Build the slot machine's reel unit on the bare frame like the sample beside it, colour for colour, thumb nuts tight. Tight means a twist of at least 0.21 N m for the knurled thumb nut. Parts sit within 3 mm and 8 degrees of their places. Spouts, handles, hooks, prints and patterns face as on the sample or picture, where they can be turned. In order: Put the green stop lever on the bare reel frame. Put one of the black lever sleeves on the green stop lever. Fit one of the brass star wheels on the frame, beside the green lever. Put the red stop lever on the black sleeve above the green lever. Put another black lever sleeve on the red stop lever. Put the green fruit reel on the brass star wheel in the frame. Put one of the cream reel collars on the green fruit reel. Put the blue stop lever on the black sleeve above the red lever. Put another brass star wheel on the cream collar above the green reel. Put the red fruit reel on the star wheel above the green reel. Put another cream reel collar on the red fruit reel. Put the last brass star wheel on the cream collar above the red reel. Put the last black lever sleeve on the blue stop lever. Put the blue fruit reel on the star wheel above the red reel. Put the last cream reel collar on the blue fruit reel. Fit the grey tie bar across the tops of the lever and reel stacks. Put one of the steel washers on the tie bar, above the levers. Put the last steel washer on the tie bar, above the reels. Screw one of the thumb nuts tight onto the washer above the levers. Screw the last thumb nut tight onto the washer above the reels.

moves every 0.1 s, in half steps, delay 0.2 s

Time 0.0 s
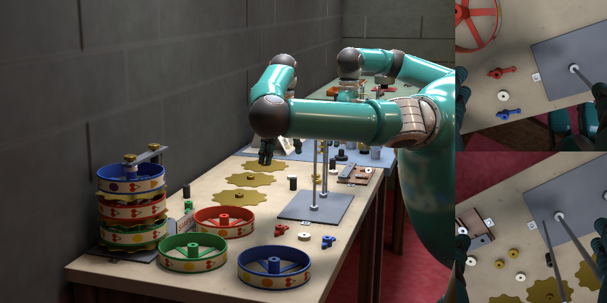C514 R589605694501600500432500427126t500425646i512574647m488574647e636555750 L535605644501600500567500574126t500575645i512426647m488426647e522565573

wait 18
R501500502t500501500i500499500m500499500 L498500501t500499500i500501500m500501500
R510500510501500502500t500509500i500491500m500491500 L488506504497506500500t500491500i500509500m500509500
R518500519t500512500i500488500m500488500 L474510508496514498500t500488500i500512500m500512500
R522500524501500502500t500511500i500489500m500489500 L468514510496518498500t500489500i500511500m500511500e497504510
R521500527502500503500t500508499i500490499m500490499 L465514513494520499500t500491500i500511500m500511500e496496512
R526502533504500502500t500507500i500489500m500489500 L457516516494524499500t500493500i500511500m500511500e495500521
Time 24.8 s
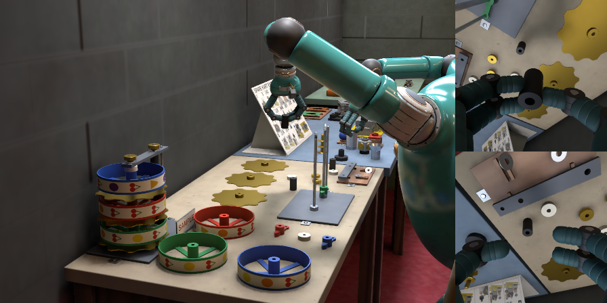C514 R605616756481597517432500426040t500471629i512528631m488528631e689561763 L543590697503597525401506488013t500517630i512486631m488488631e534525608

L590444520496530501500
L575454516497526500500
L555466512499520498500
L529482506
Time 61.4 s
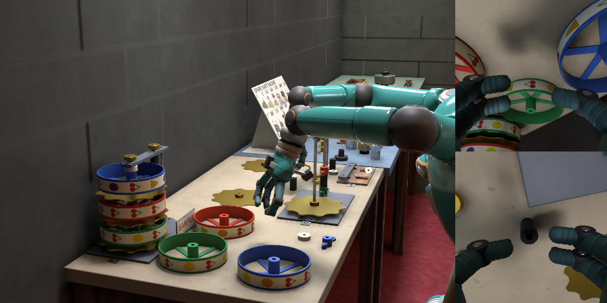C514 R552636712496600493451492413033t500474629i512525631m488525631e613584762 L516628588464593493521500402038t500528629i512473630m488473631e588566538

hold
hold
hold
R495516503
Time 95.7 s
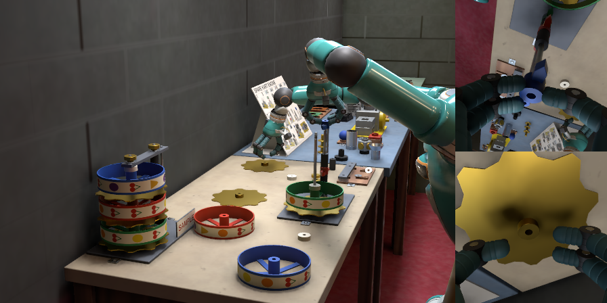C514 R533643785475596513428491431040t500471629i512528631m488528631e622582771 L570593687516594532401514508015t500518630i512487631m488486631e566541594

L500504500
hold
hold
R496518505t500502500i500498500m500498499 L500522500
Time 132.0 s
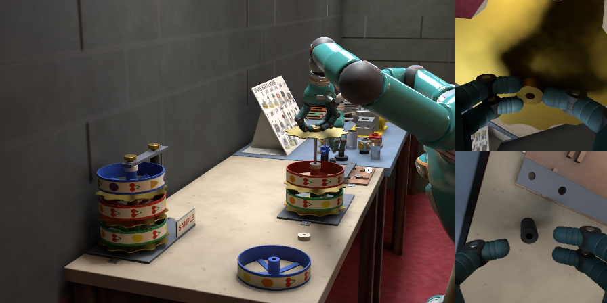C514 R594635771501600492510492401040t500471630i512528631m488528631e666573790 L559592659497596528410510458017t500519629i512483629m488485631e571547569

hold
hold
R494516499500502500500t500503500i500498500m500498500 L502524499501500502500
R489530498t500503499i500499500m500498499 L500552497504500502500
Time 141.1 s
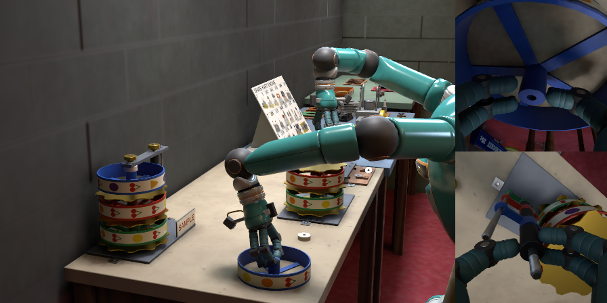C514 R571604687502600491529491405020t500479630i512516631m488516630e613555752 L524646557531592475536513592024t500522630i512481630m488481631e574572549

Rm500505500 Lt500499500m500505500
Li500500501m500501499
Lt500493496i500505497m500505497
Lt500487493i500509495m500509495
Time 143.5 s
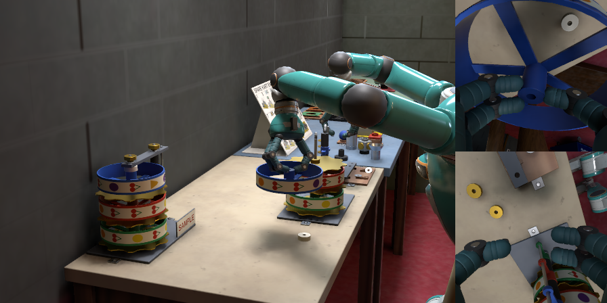C514 R590614723503600497577496437037t500472630i512527631m488526631e638565779 L537603607497592461596514524017t500519630i512484632m488486631e571553562

R536568580502472503500 L523434584502570499500e497464544
R535568581502472503500 L521434585502572499500e497468544
R532568583501472502500 L521434585500572500500e499468544
R527560576503474500500 L527440586500566500500e499470547
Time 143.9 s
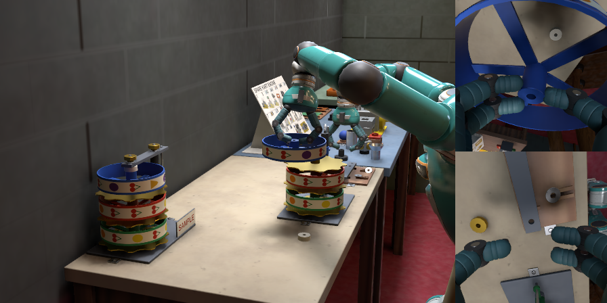C514 R598629740501600498589498454037t500472630i512527631m488526631e655570788 L541589626478592468595513472017t500519630i512484632m488486631e570545572

R523548560503480500500 L536454590502558499500e499474550
R514530537501488502500 L548472589502546499500e498476556
R506512515 L557492587500532500500e498478563
R501502504 L557506575500518500500
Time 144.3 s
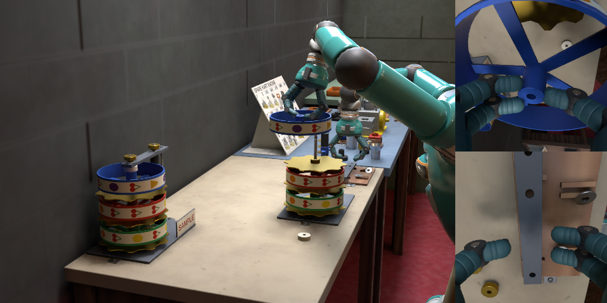C514 R603639753501600499595499467037t500472630i512527631m488526631e666572790 L548579646467592481575513435017t500519630i512484632m488486631e570539583

L548514557502508499500
L530512533
L514506512
hold
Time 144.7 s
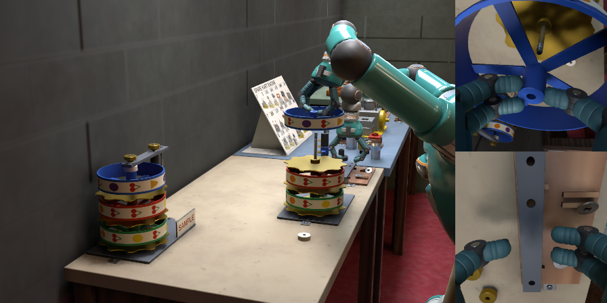C514 R603639754501600499595499468037t500472630i512527631m488526631e667572790 L558581658465592484568513428017t500519630i512484632m488486631e569536594

hold
hold
L500502500
L500506500
L500510500498498501500
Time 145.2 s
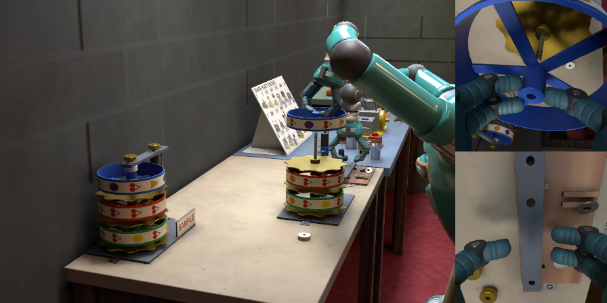C514 R603639754501600499595499468037t500472630i512527631m488526631e667572790 L559581659466593484569513428017t500519630i512484632m488486631e569536594

L500510500
L502510499
L502510499500500503500
L500510500
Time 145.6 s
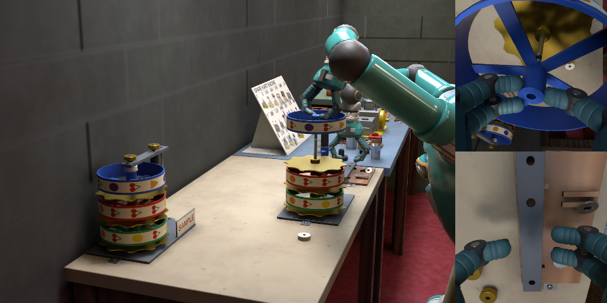C514 R603639754501600499595499468037t500472630i512527631m488526631e667572790 L559584659465592483569513429017t500519630i512484632m488486631e569537594

L500510500i500518488m500513493
L500512500
L500512500
L500508500
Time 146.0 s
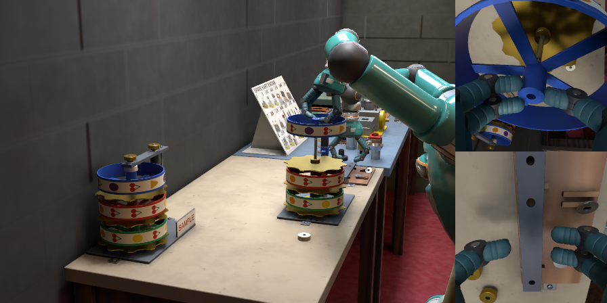C514 R603639754501600499595499468037t500472630i512527631m488526631e667572790 L559586658464592483569514429017t500519630i512484632m488486631e568538595

L500504500
hold
hold
L503502500
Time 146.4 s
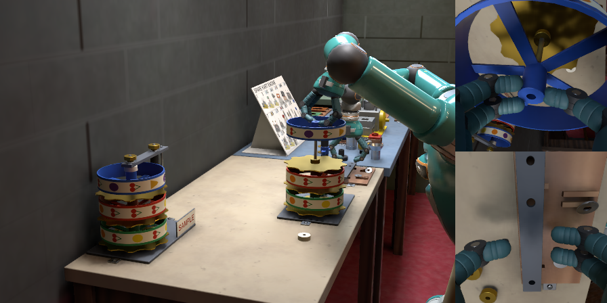C514 R603639754501600499595499468037t500472630i512527631m488526631e667572790 L559588658464592483569514429017t500519630i512484632m488486631e568539595

L503520500
L500542500e493510500
L498562501e488516501
L500568500e485524503
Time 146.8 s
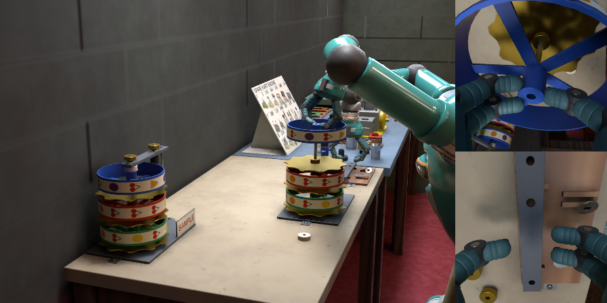C514 R603639754501600499595499468037t500472630i512527631m488526631e667572790 L559592658464592483569514429017t500519630i512484632m488486631e567540595

L500558500e488522504
L500540500
L501518502
hold
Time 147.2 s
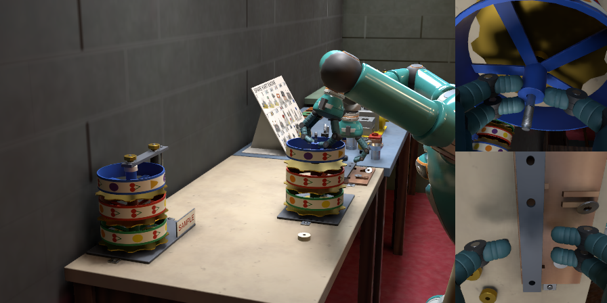C514 R603639754501600499595499468037t500472630i512527631m488526631e667572790 L559604658464592483569514429016t500519630i512484632m488487631e565544595

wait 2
L500500500t500490495i500510494m500507497
Lt500499500i500501500m500501500
Lt500502500i500498500m500499500
Lt500503500i500497500m500497500
Lt500504500i500495500m500496500
Lt500507500i500492500m500489500
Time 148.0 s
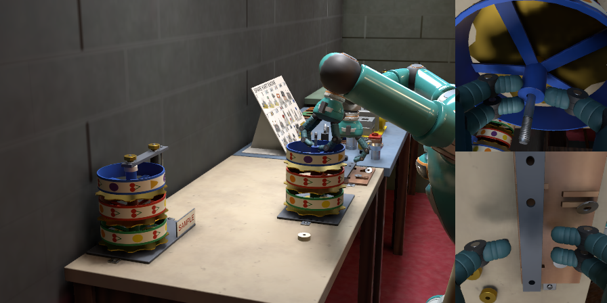C514 R603639754501600499595499468037t500472630i512527631m488526631e667572790 L559605659464592483569514429019t500521630i512483632m488486631e564545595

Lt500510499i500488499m500485500
Lt500507499m500488500
Li500494499
Lm500498500
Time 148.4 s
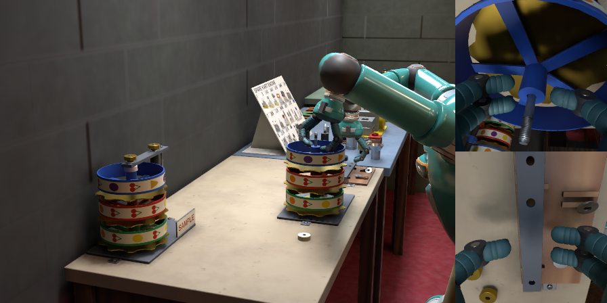C514 R603639754501600499595499468037t500472630i512527631m488526631e667572790 L559605659464592483569514429040t500530630i512473631m488473631e564545595

L500488500500498500500
L503464500
L488452486502486499500
L460460460500464497500
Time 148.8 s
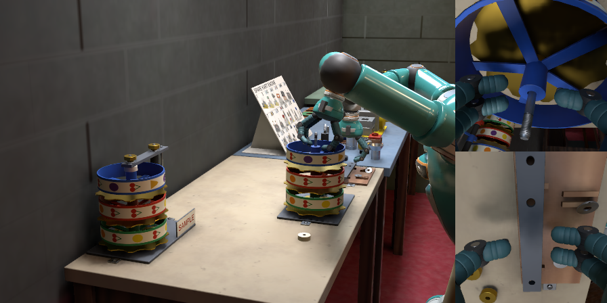C514 R603639754501600499595499468037t500472630i512527631m488526631e667572790 L559602659464592482570514430043t500531629i512471631m488471631e565543595

L438472436502448496500
L431478426502442496500e505504452
L436484423502440496500e507504454
L445494422503436498500e506508457
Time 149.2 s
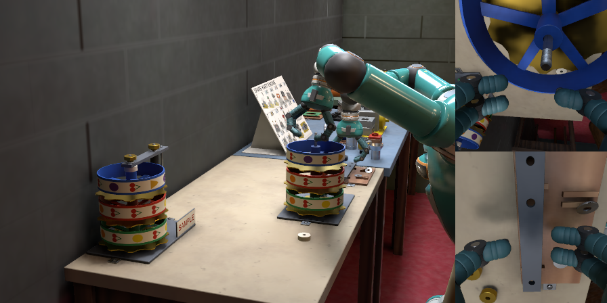C514 R603639754501600499595499468037t500472630i512527631m488526631e667572790 L548595647474593474589512457043t500531629i512471631m488471631e566543587

L460514418503432498500
L478532417503432498500
L495548420503436498500
L513560428504440499500
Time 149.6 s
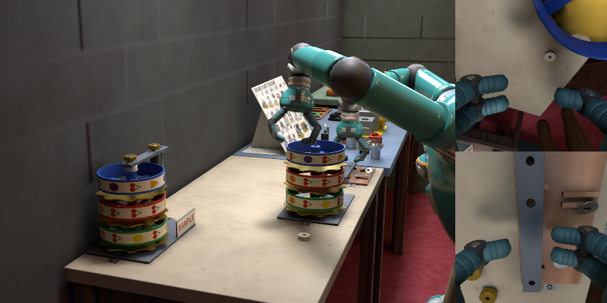C514 R603639754501600499595499468037t500472630i512527631m488526631e667572790 L540596631489594468599511499043t500531629i512471631m488471631e567545579

L521572436504446499500
L521582446504456499500e515528448
L514590458502466499500e511526460
L511594470502474499500
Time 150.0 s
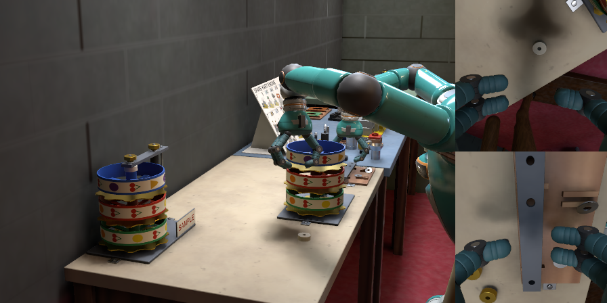C514 R603639754500600499595499468037t500472630i512527631m488526631e667572790 L543610616504595470591509540043t500531629i512471631m488471631e569552566

L509598481502484499500
L505600489501492502500
L502590496501496502500
L500568500
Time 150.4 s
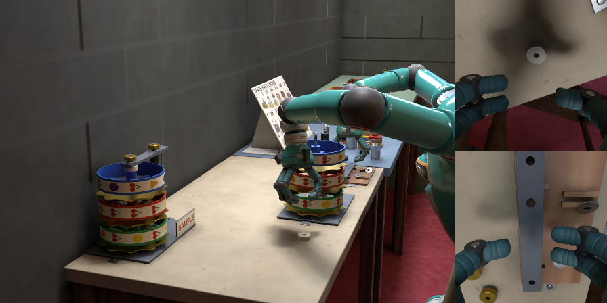C514 R603639754501600499595499468037t500472630i512527631m488526631e667572790 L545634610509595472583509555043t500531629i512471631m488471631e570560560

L500542500e493508507
L500518500
hold
hold
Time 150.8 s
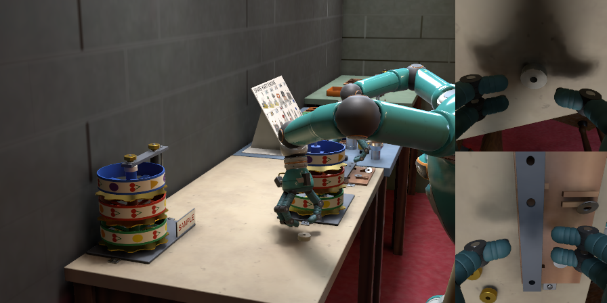C514 R603639754501600499595499468037t500472630i512527631m488526631e667572790 L546644610509596472582509556043t500531629i512471631m488471631e568563561

L504518495
L508536490
L506540491
L502534496
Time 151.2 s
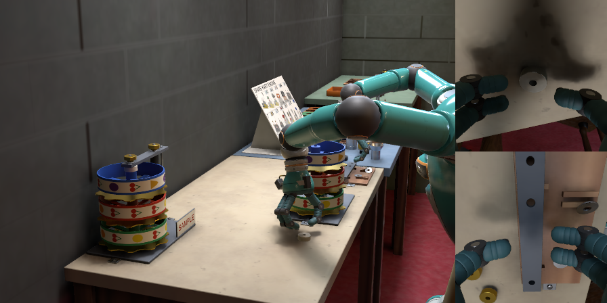C514 R603639754501600499595499468037t500472630i512527631m488526631e667572790 L546648609509596472582509556043t500531629i512471631m488471631e568564560

L502520499
hold
Lt500500501
hold
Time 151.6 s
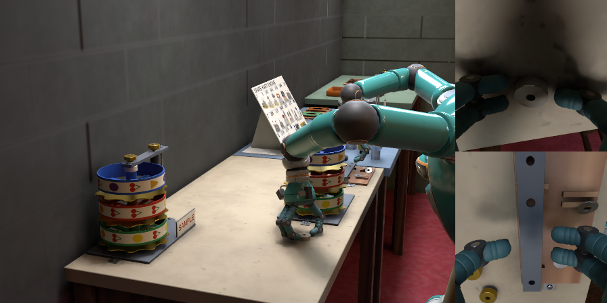C514 R603639754501600499595499468037t500472630i512527631m488526631e667572790 L547652608509596472582509556043t500530629i512470630m488471631e567566561

Lt500495501i500504500m500504500
Li500505500m500505500
Lm500505500
Lt500497500i500505500m500505500
Li500505500m500505500
Lt500498500i500505500m500505500
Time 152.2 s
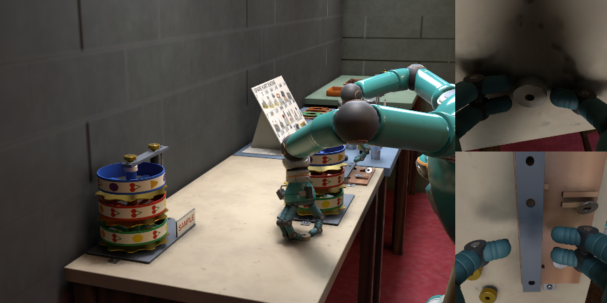C514 R603639754501600499595499468037t500472630i512527631m488526631e667572790 L547652609509596473582508556034t500526629i512474630m488475631e567566561

Lt500498501i500505501m500505500
Lt500497501i500504501m500505500
Lt500499501i500504501m500501500
Lt500502500i500505500
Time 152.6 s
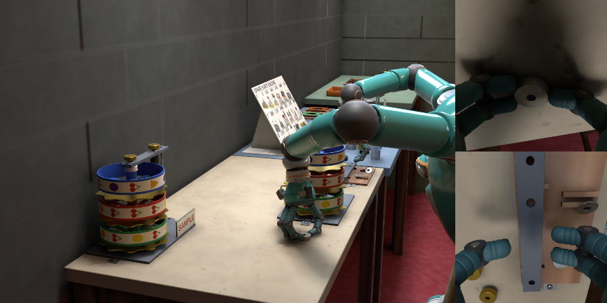C514 R603639754501600499595499468037t500472630i512527631m488526631e667572790 L547652608509596472582509556027t500524629i512479630m488480631e567566561

L499504498i500505500
Lt500496498i500502499m500504498
Lt500488495i500506497m500510496
Lt500482491i500511494m500514493
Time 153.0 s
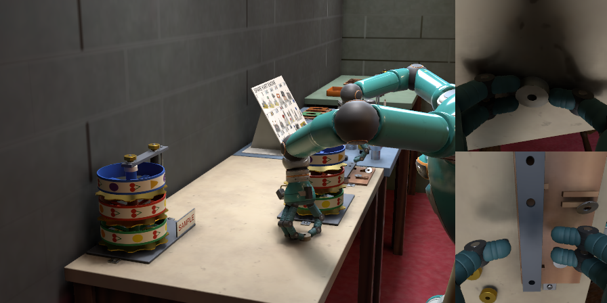C514 R603639754501600499595499468037t500472630i512527631m488526631e667572790 L546652608509596472582509556026t500525629i512483630m488481631e567566560

Lt500482491i500513494m500514493
Lt500482491i500514494m500514493
hold
Li500515493m500515493
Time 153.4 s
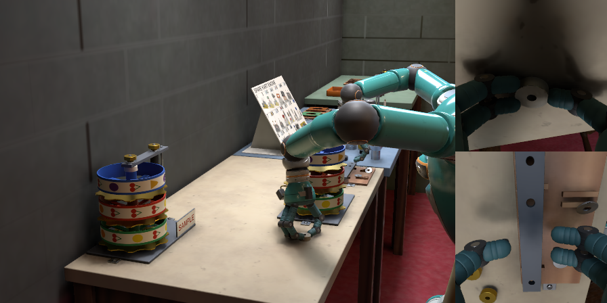C514 R603639754501600499595499468037t500472630i512527631m488526631e667572790 L547652608509596472582509556023t500522629i512482630m488482631e567566560

Lt500482490
L500500500500498500500
L497478502500492500500
L495450506500482500500
L489422512500468500500
L487406516499454498500e506470505
L485400520499448498500e505464511
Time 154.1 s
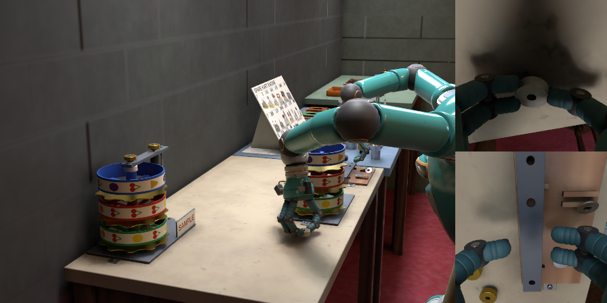C514 R603639754501600499595499468037t500472630i512527631m488526631e667572790 L546647609510596473579509561023t500522630i512482631m488483631e568565560

L485398520500448500500
L485398520500446500500
L486400522499446498500
L489402530499446498500
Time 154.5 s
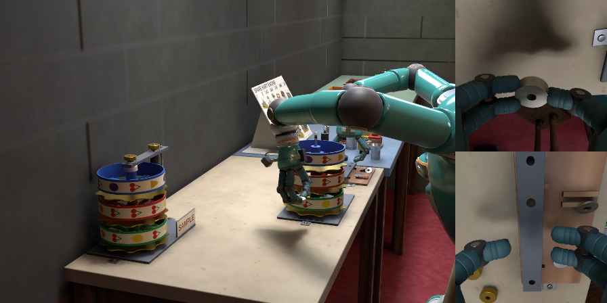C514 R603639754501600499595499468037t500472630i512527631m488526631e667572790 L543626613519596479552508585023t500522630i512482631m488483631e569558561

L494406541500444500500e501464529
L502414552500442500500
L508422563500442500500
L513432574500444500500
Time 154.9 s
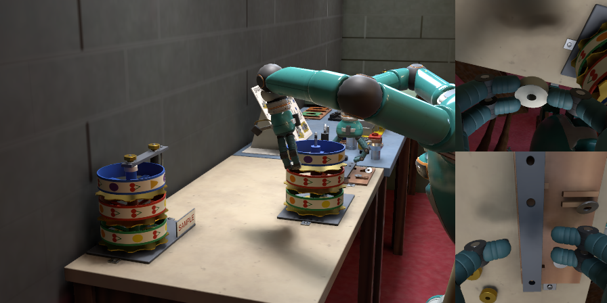C514 R603639754501600499595499468037t500472630i512527631m488526631e667572790 L541602621527596490507508599023t500522630i512482631m488483631e570550568

L520442581500446500500
L528454585499448498500
L538464586499454498500e504468541
L549480583500462500500
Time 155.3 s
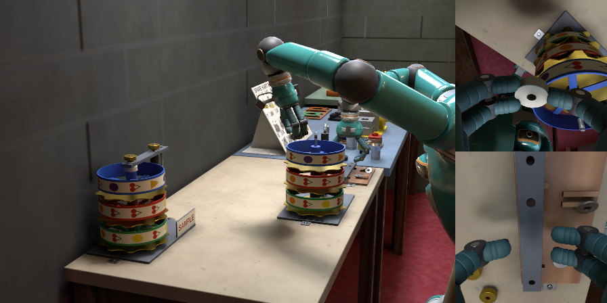C514 R603639754501600499595499468037t500472630i512527631m488526631e667572790 L544589636528596500471508595023t500522630i512482631m488483631e569545574

L559498576500472500500
L555512557500486500500
L543516536500494500500
L524510517
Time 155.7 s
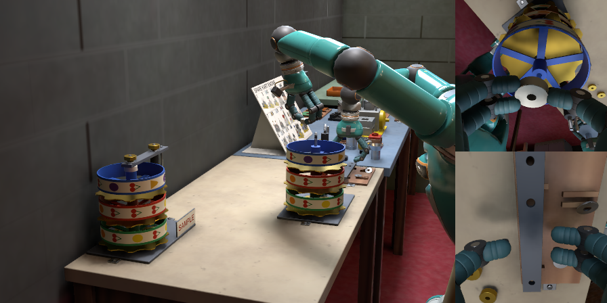C514 R603639754501600499595499468037t500472630i512527631m488526631e667572790 L554585654527596508445509583023t500522630i512482631m488483631e570540582

L508504504
hold
hold
hold
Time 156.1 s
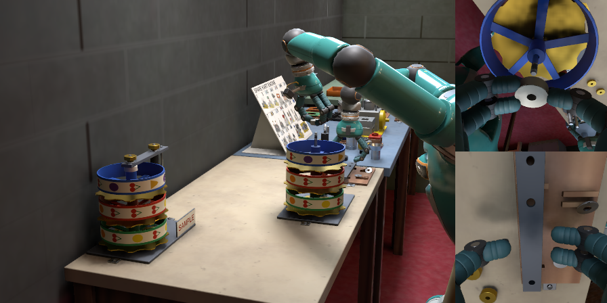C514 R603639754501600499595499468037t500472630i512527631m488526631e667572790 L560587659527596508443509582023t500522630i512482631m488483631e569539584

hold
L499504498
L499510498
L500512500501500502500
L500512500
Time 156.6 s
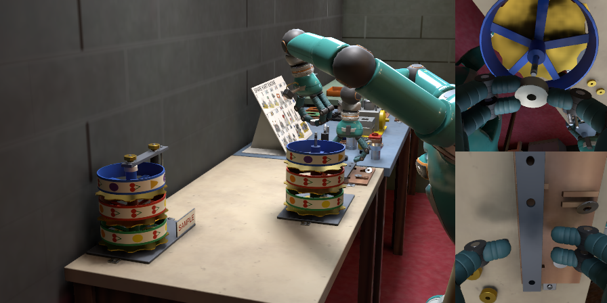C514 R603639754501600499595499468037t500472630i512527631m488526631e667572790 L559588658527596509443509582023t500522630i512482631m488483631e569540583

L500512500
L500512500
L500510500
L500510500
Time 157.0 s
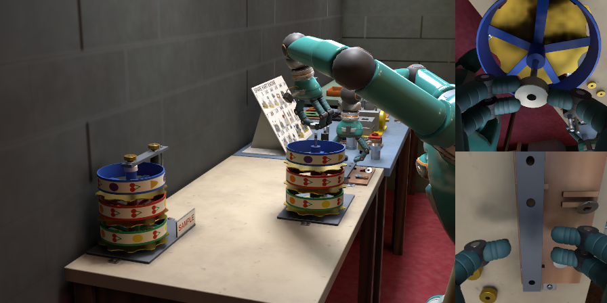C514 R603639754501600499595499468037t500472630i512527631m488526631e667572790 L559590658526596509443508582023t500522630i512482631m488483631e569541583

L500512500
L500512500498500501500
L500512500
L500508500
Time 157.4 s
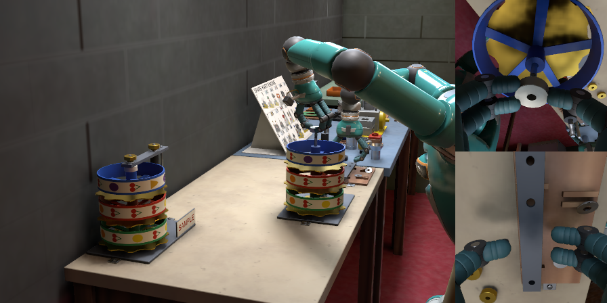C514 R603639754501600499595499468037t500472630i512527631m488526631e667572790 L559593658526596509443508582023t500522630i512482631m488483631e568541582

hold
hold
R497522492500502500500 L500518500e500500497
R494542485500506500500 L500538500e497506495
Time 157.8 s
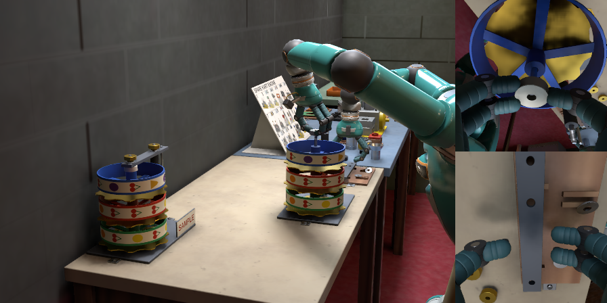C514 R603639754501600499595499468037t500472630i512527631m488526631e667572790 L559594658526596508443508582023t500522630i512482631m488483631e568542582

R495546486500506500500 L500542500500498500500e495510496
R498538494 L500534500
R502524499 L500518500
R500508500
